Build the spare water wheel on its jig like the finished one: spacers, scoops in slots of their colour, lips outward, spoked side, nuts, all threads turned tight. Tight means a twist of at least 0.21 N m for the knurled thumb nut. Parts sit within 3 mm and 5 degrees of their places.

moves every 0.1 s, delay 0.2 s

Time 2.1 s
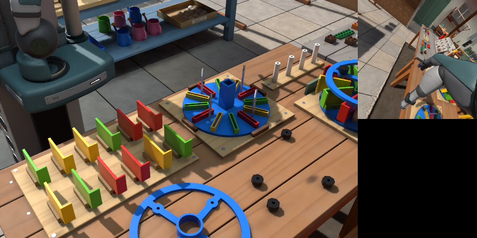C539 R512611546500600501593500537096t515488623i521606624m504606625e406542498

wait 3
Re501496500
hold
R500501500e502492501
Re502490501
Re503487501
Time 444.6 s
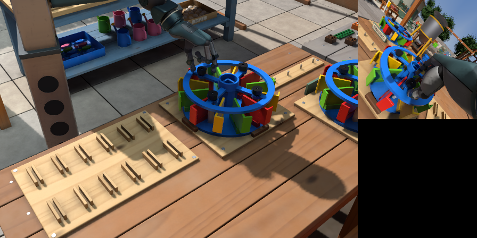C539 R514640480522596485578474444033t511512624i515578626m506543574e474509503

R501500501500500501500i500498500
R501501501503499504500t501505500i501494499m500500499
R500503501506500508500t500502500i500499500m500501500
R500505500508500511500t500501500
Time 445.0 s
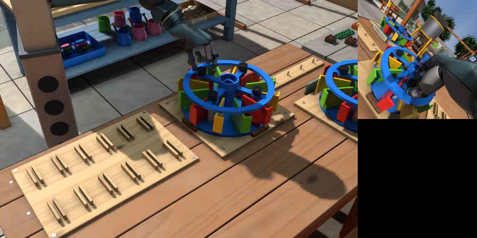C539 R514641480521597485579475444029t515516624i515577626m506543574e474508504

R500505501509499513500m500500501
R500504501507499511500
R499502500505500507500
R499501500503500504500
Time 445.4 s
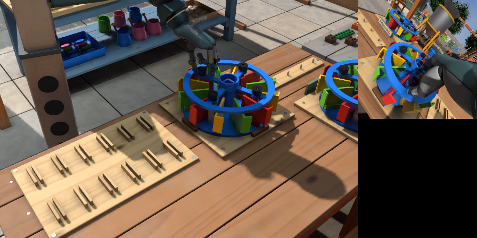C539 R513643481505600497582494443027t515518624i515576626m506544574e471505506

hold
hold
Rt500505500i500494500
hold
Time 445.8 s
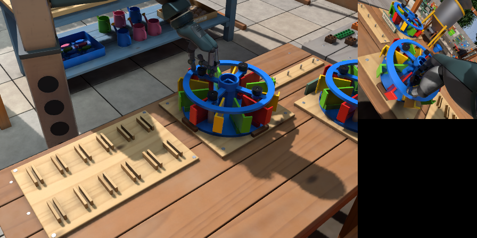C539 R513643481499600500582500443027t515517625i515576626m506543575e471505506

Rt500505500i500493500
Rt500505500i500493500
Rt500504500i500493500
Rt500504500i500493500
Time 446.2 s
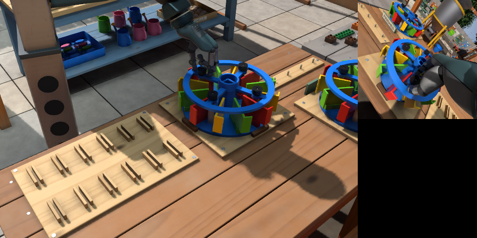C539 R513643481500600500582500443020t515522625i515570626m506543575e471505506

Rt500505500i500493500
Rt500505500i500497499
Rt500503499i501494498
Rt500507498i501489497m500500498
Rt501512496i502484495m500500497
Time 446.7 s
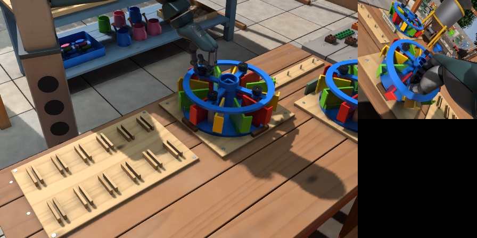C539 R513643481500600500582500443013t515526625i515565626m506543575e471504506

Rt501513496i502484495
Rm500500497
Rm500500497
Rm500500497
Rm500500497
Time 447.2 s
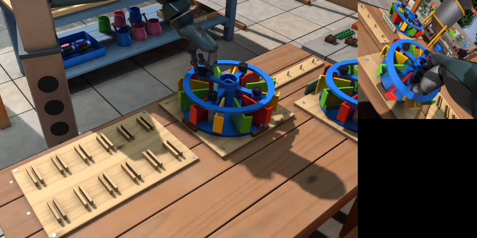C539 R513643481500600500582500443011t515527624i515563626m506544572e471505506

hold
Ri502488497m500500501
Rt500500499i500500499m500500503
Rt500495500i500505500m500500504
Rt496496500i504504500m500500504
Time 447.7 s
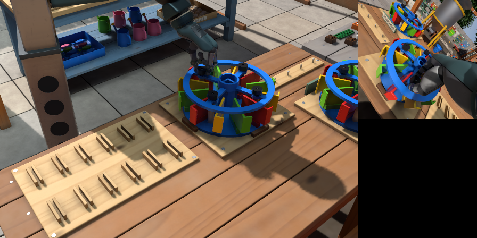C539 R513643481500600500582500443011t515527624i515564626m506544569e471505506

Rt490499500i510500500
Rt485504500i514496500m500501502
Rt486507500i513493500m500501502
Rt493509500i506492499
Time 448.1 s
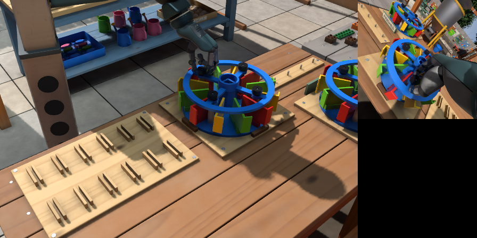C539 R513643481500600500582500443016t509524624i522567626m506544573e471505506

Rt503512500i498489498m500500502
Rt510514499i493486497
Rt513509499i493489497
hold
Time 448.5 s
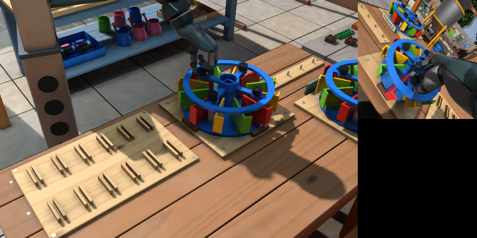C539 R513643481499600500582500443002t500533624i529557625m506544575e471505506

Rt512508499
Rt512509498i495490496m500500501
Rt512510497i494490495
Rt513511497i493490495
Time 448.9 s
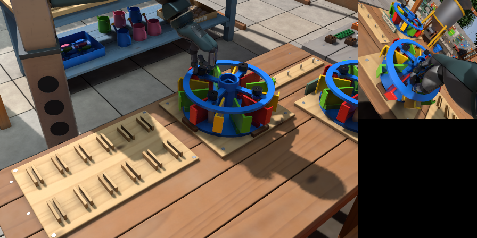C539 R513643481500600500582500443005t504531624i527558626m506544576e471505506

Rt513512496i493489495
Rt512513496
Rt511514496i497487496
Rt504499500i496501500
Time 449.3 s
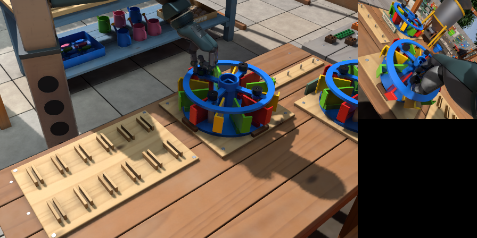C539 R513643481500600500582500443010t511528624i519562626m506544577e471505506

Rt503497500i498503500
Rt502495500i499505500
Rt499496500i502503500
Rt492498500i507501500
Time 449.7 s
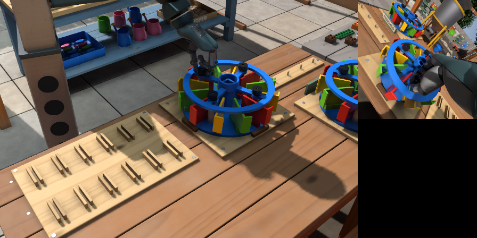C539 R513643481500600500582500443014t514526624i515565626m506544577e471505506

Rt486503500i512497500
Rt485507500i514494500
Rt490509499i509492499
Rt500511499i502490498
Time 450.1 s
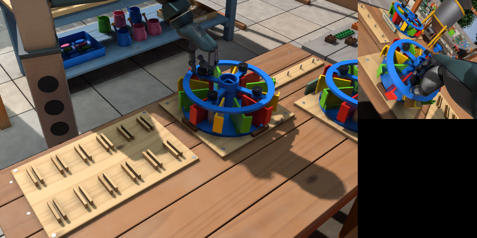C539 R513643481500600500582500443014t503525625i527564626m506544577e471505506

Rt508513499i495487497
Rt511514498i492486496
Rt512508499i494490497
Ri494491496
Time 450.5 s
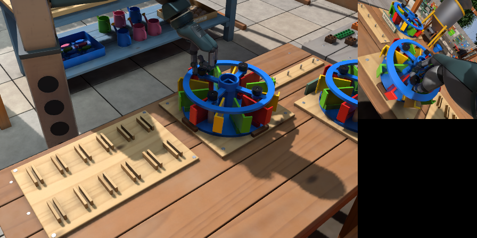C539 R513643481499600500582500443002t501534624i529556625m506544577e471505506

Rt512508499i494491496
Rt512509498i493491496
Rt513510497i493490496
Rt513511496i493489495
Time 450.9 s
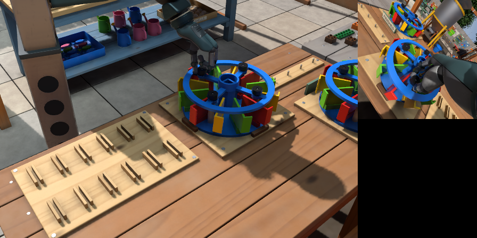C539 R513643481500600500582500443005t504531624i526559626m506544577e471505506

Rt513512496
Rt512513496i496487495
Rt511514496i498487496
Rt507498500i497502500
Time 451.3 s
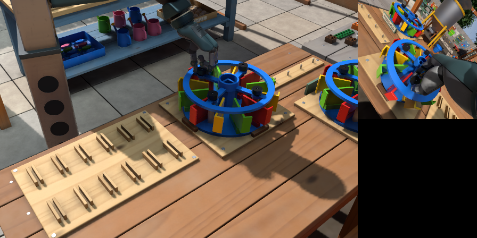C539 R513643481500600500582500443010t509528624i518562626m506544577e471505506

Rt506495500i498505500
Rt503495500i499505500
Rt496497500i504503500
Rt489501500i511499500
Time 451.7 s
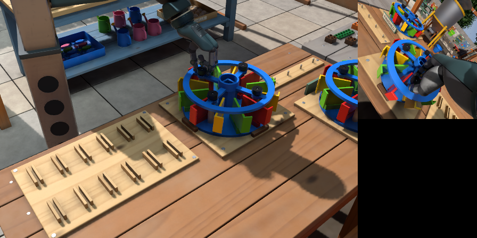C539 R513643481500600500582500443015t514525624i515566626m506544577e471505506

Rt485506500i514495500
Rt487508500i513493500
Rt496509500i505491499
Rt505512499i497488497
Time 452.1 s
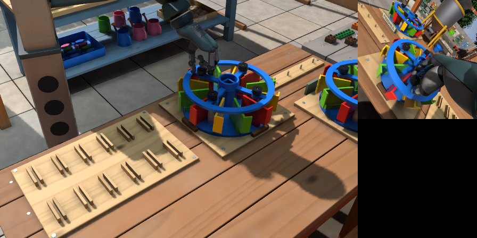C539 R513643481500600500582500443012t500527624i530563626m506544577e471505506

Rt511514499i492485496
Rt512509499i493490497
hold
Rt512508498i494491496
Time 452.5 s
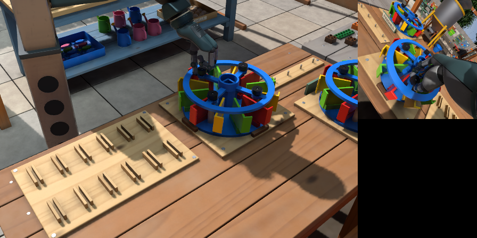C539 R513643481500600500582500443002t501533624i528556626m506544577e471505506

Rt513509498i494491496
Rt514509498i493491496
Rt515510497
Rt515511497i494490496
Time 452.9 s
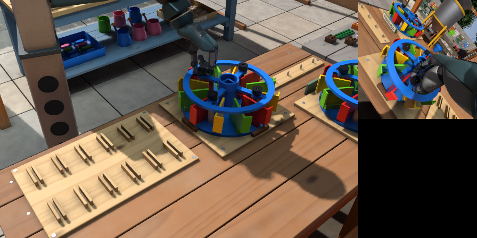C539 R513643481500600500582500443005t502531624i525558626m506544577e471505506

Rt515512496i495489495
Rt516513497
Rt511498501i495503500
Rt511496501i497506500
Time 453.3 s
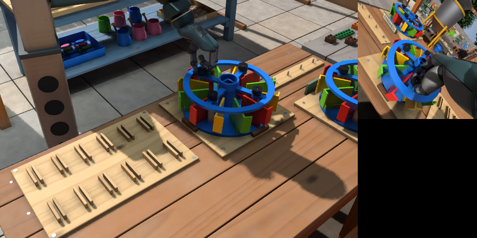C539 R514643482500600500582500443009t504528623i518561625m506544577e471505506

Rt510494500i498507500
Rt501497500i502504500
Rt492499500i508500500
Rt486504500i513496500
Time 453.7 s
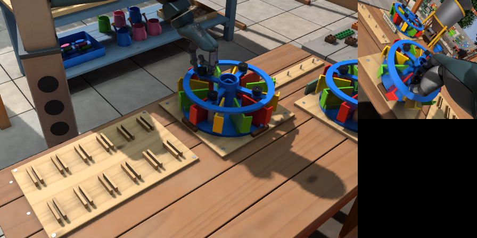C539 R513643481500600500582500443018t514523624i516567626m506544577e471505506

Rt486508500i514493500
Rt492509500i508492500
Rt501511500i500489499
Rt509513499i494486497
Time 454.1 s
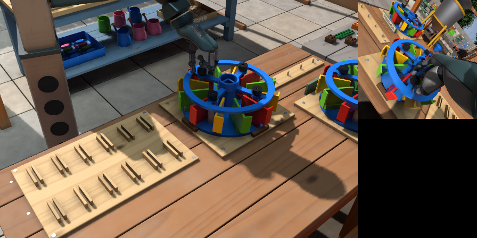C539 R513643481499600500582500443009t499529624i531562626m506544577e471505506

Rt511513498i492486495
Rt512508499i493489496
Rt512508499i493490496
Rt513508498
Ri493490495
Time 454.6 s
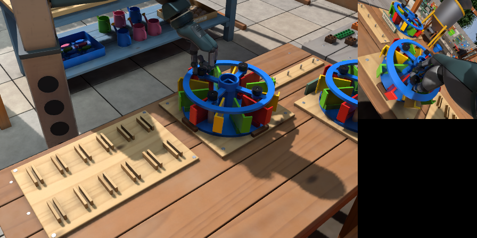C539 R513643481500600500582500443003t501533624i528558626m506544577e471505506

Rt514510497
Rt515511497i494489495
Ri494489496
Rt516512497
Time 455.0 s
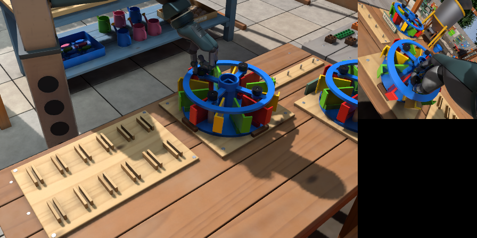C539 R513643482500600500582500443006t502531623i524560626m506544577e471505506

hold
Rt512509498i498492497
Rt511500500i497501499
Rt511494501i497507500
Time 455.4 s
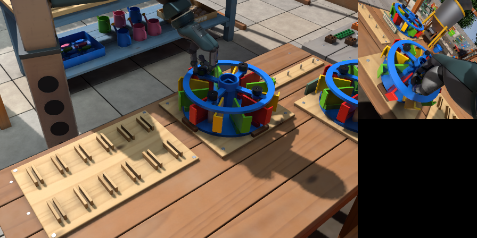C539 R514643482500600500582500443009t504529623i518561626m506544577e471505506

hold
hold
Rt501498500
hold
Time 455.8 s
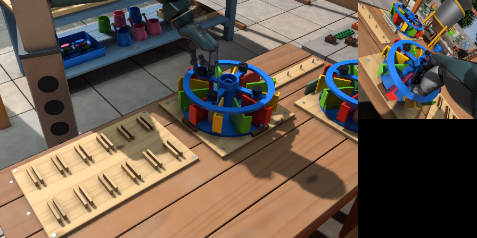C539 R513643481500600500582500443016t514524624i515567626m506544577e471505506

Rt500501500
Rt500501500i500501500m500500499
Ri500502500m500499498
hold
R500495500t501493501i500509500m500499498
R500485500
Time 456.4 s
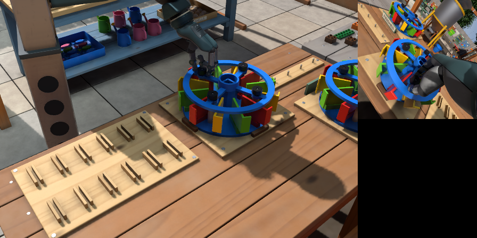C539 R513643481500600500582500443018t515524624i515568626m506544576e471505506

R500479500
R500480500t500497500
R500486500
hold
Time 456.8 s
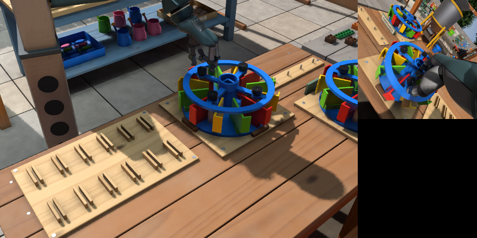C539 R513638481500600500582500443027t515518625i515576626m506543574e467501508

R500498500
hold
hold
hold
Rt500497500i500504500m500500503
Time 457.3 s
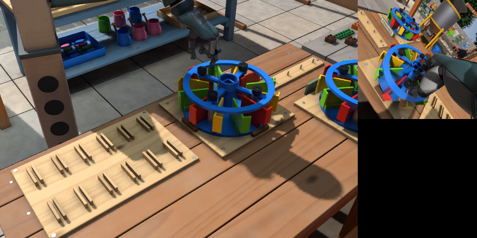C539 R513634481499600500582500443029t515517625i515577626m506543574e465498510

Rt500489501i502513501m499504520
Rt500479500i504520500m498525542
Rt500476498i505520499m498549546
Rt500481498i504517498m499558531
Rm500538511
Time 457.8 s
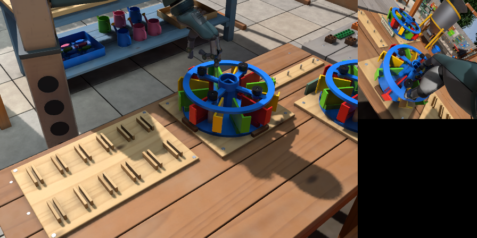C539 R513634481499600500582500443066t515499625i519596626m504563615e465498510

Rm500521501
Rm500508499
hold
Rt500508501i500494501m500496499
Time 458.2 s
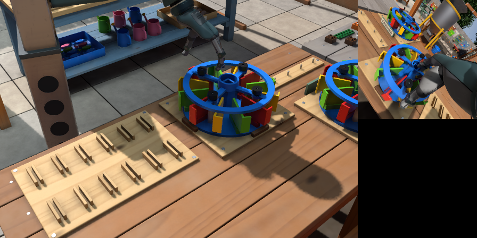C539 R513634481499600500582500443096t515488623i521605624m504603626e465498510

R500500501497495501500t500516501i500484501m500488500
R500500502493489503500m500488500
R501500503490484505500t500512500i500488500m500487500
R501500503489482506500t500513500i500488500m500488500
